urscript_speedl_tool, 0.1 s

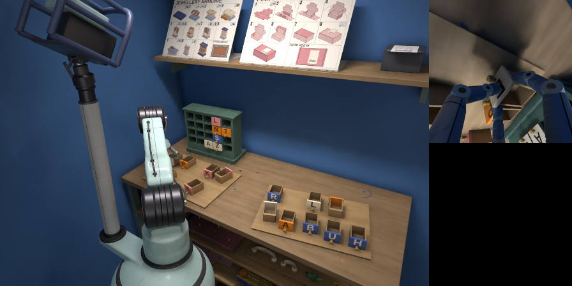R -303 810 1374, 22 93 28, 58 -36 73, 34, tips 0 -9 141, 32 12 146, -31 12 146. Base. Camera 871, -3 47 88, 100 6 0

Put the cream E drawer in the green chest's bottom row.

speedl(in_tool([-0.109, 0.089, -0.114, -0.01, 0.04, -0.09]), a=5)
rq_move(220)
set_thumb([0.000, 0.000, 0.000])
set_index([0.000, 0.000, 0.000])
set_middle([0.000, 0.000, 0.000])
set_base([0.000, 0.000, 0.00])
